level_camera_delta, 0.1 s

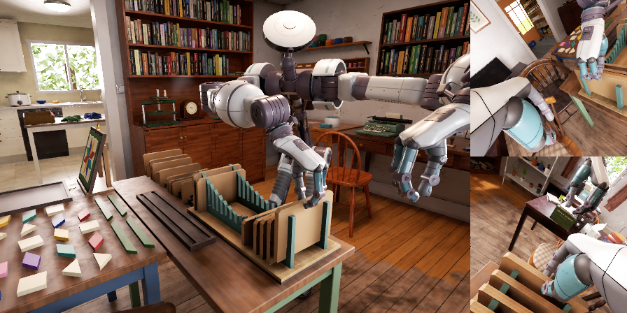R 185 300 685, 1 100 1, 63 0 -78, 8, tips 20 46 154, 29 74 155, 5 74 155. L 355 206 515, 0 100 0, 97 0 23, 17, tips 19 -40 153, 30 -78 155, 6 -78 155. Base. Camera 487, 0 26 97, 100 1 0

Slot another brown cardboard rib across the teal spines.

R500514501500500500492t502517495i500490497m501492496 L500500500500500500499t500500500i500500500m500500500 B500500500
